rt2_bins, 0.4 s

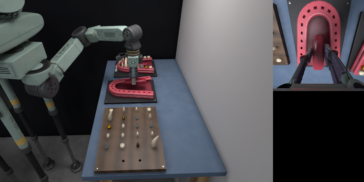R 634 174 67, 0 0 -100, -17 99 0, 35. Camera 770 -622 584, -12 80 -59, 99 14 -1

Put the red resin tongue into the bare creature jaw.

0 130 129 116 130 126 130 199
